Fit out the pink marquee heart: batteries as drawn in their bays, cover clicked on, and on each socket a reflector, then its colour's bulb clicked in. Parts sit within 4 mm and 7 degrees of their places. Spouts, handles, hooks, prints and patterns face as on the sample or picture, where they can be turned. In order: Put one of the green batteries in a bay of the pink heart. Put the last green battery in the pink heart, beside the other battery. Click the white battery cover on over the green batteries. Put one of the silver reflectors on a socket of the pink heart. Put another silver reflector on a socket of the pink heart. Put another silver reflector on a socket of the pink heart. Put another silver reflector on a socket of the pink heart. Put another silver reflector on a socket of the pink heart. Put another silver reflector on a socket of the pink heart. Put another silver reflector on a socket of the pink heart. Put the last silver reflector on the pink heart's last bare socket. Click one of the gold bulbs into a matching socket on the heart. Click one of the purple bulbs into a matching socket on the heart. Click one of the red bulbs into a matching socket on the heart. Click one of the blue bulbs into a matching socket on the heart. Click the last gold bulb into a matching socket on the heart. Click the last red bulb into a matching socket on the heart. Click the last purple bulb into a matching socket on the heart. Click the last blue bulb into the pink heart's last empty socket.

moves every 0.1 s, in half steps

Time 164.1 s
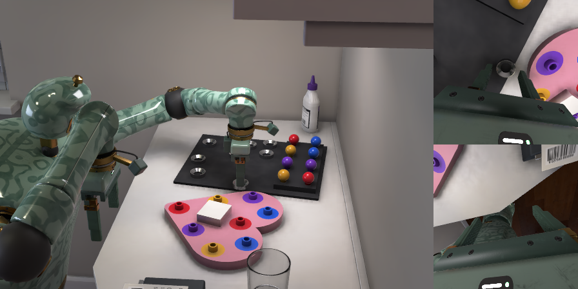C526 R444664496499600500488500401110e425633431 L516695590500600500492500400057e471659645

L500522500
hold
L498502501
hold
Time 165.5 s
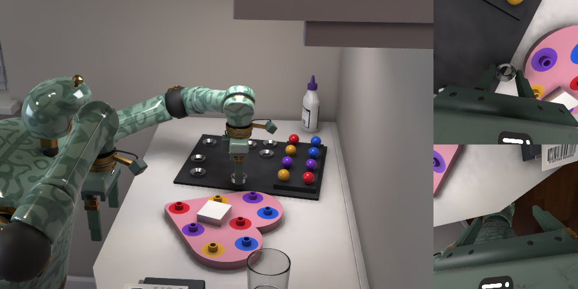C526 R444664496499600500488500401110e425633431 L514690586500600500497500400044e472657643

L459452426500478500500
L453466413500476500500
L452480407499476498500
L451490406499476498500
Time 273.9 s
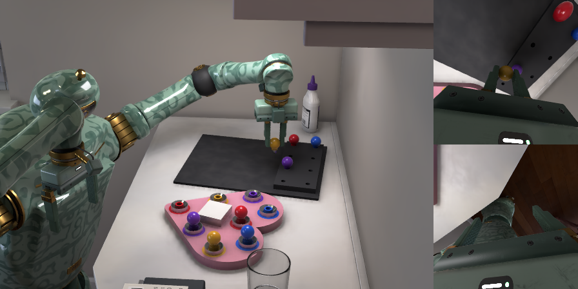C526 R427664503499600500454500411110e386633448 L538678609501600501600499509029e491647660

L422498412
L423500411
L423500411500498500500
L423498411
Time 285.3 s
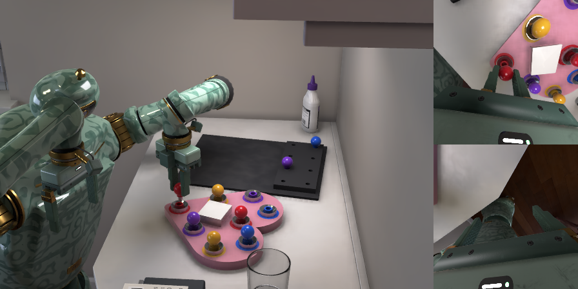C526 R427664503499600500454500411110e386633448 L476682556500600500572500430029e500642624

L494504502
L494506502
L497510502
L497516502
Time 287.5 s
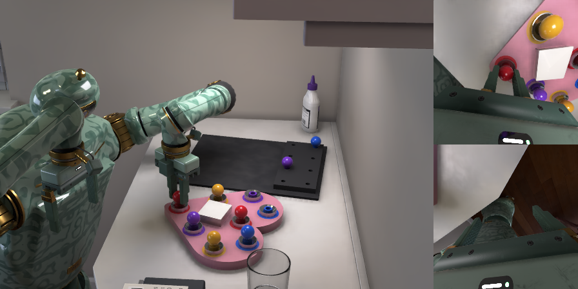C526 R427664503499600500454500411110e386633448 L475688557500600500572500431029e501646624

hold
L498498501500502500512
hold
hold
hold
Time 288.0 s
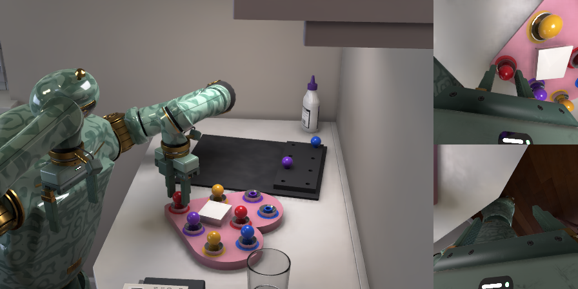C526 R427664503499600500454500411110e386633448 L475688557500600500571500430041e501646624

L500496500
L500480500
L502460503
L520444516
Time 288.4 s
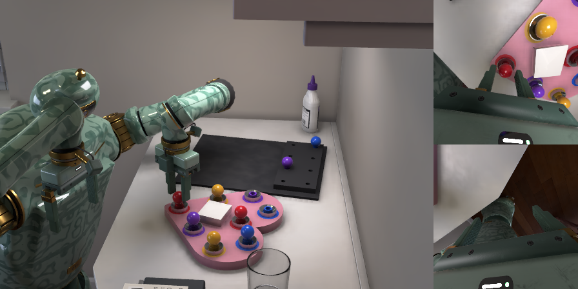C526 R427664503499600500454500411110e386633448 L475684557500600500571500430041e501644624

L542438532
L566458550
L582482561
L591496567
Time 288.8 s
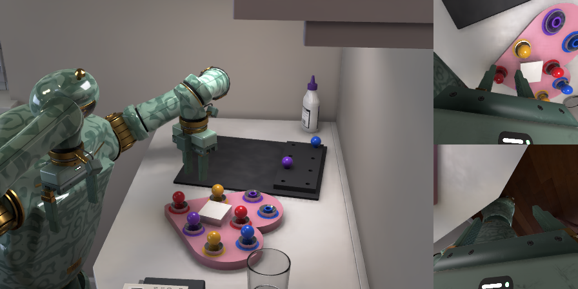C526 R427664503500600500454500411110e386633448 L488676566500600500571500430041e497640636

L592498569500500500500
L591500567
L591502567502500499503
L591502567
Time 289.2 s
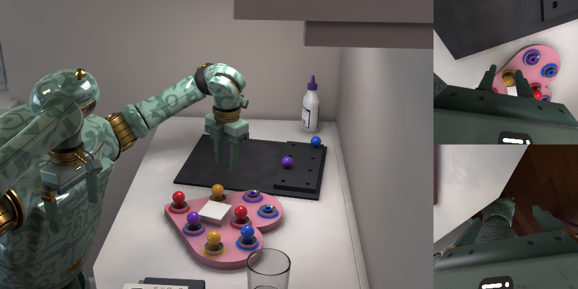C526 R427664503500600500454500411110e386633448 L508676580499600500571500430043e494642649

L593500566
L593500566500500500500
L594500568
L594500568
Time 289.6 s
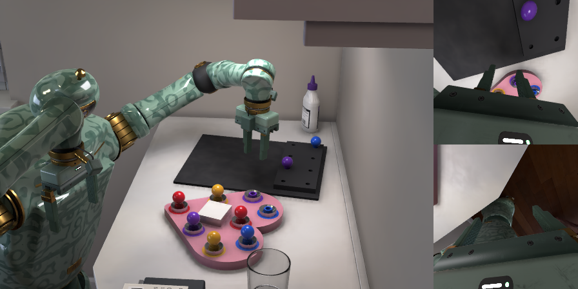C526 R427664503500600500454500411110e386633448 L528676593499600499571501430044e492642654

L591500567
L590506566
L584516560
L557530540
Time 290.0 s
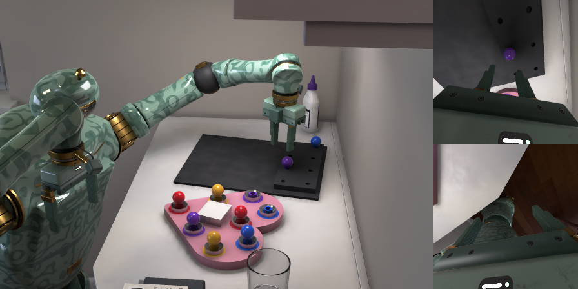C526 R427664503500600500454500411110e386633448 L547677606499600499571500430044e493642652

L525540517
L506528506
hold
hold
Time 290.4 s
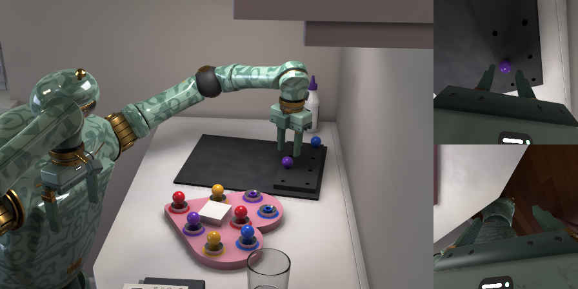C526 R427664503499600500454500411110e386633448 L550683609500600500571500430044e494645653

hold
L499524498
L496546498
L497546499
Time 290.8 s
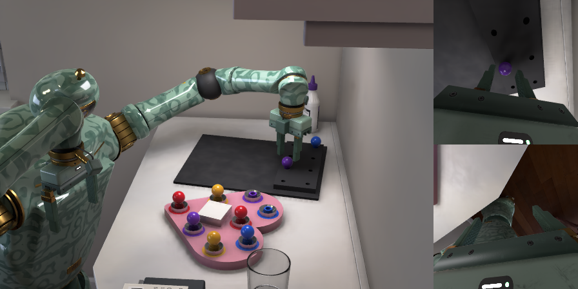C526 R427664503499600500454500411110e386633448 L550687608500600500571500430044e495648654

L497530499
L497514499
hold
hold
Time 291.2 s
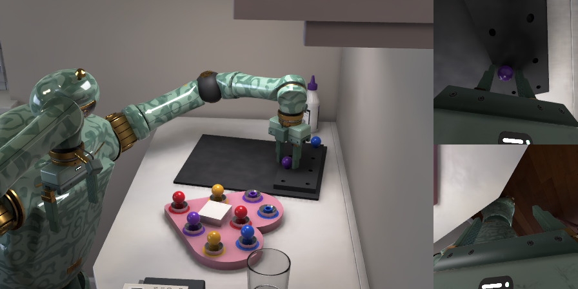C526 R427664503499600500454500411110e386633448 L550692608500600500571500430044e495650655

L498498501502500499473
hold
hold
hold
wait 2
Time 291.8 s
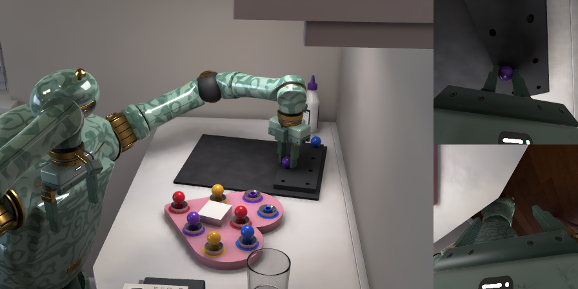C526 R427664503499600500454500411110e386633448 L550692608500600501571500430030e495650655

L500482500
L498466497500498500500
L485448481500488500500
L471440462500478500500
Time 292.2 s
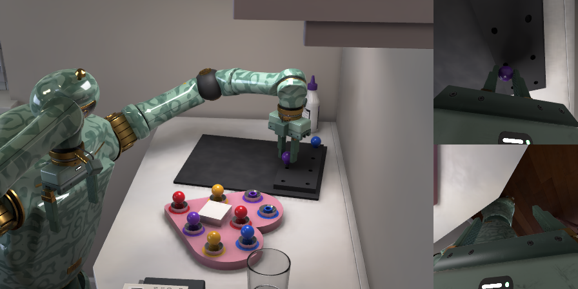C526 R427664503499600500454500411110e386633448 L549686607500600501574500433030e495647654

L456448440500472500500
L449464426500470500500
L445482419500472500500
L443490415500472500500
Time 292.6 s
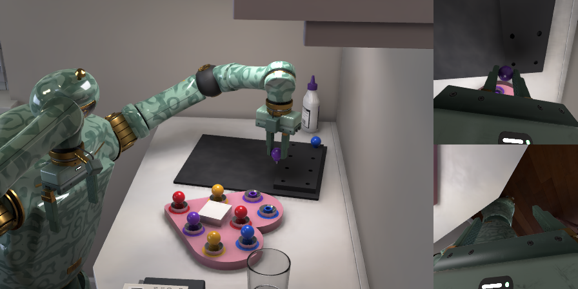C526 R427664503499600500454500411110e386633448 L539678592500600501586500449030e495643648

L441494417497472499500
L441498417497472499500
L443504420500472500500e512500456
L448508427500472500500e511498455
